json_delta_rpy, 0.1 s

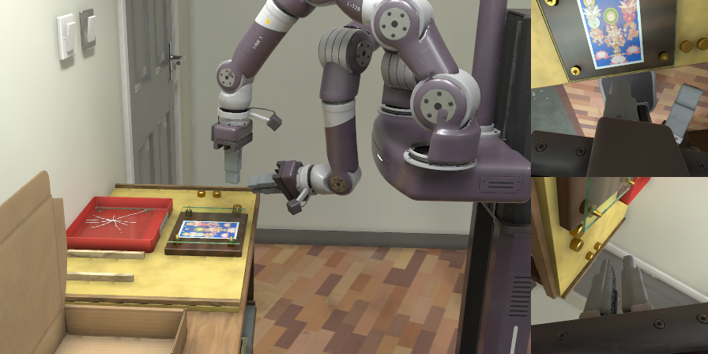R 409 -105 100, 87 -43 -25, 44 44 78, 12. L 456 -2 153, 3 -2 -100, -35 -94 1, 0. Base. Camera 347 1361 613, 3 -95 -32, -100 -3 1

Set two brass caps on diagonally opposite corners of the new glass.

{"right": {"position": {"x": 0.9, "y": -20.2, "z": 5.3}, "rotation": {"roll": -2.6, "pitch": 5.5, "yaw": 0.8}}, "left": {"position": {"x": 0.3, "y": -0.3, "z": -0.4}, "rotation": {"roll": -0.3, "pitch": -0.2, "yaw": -2.4}, "grip": 0.16}}
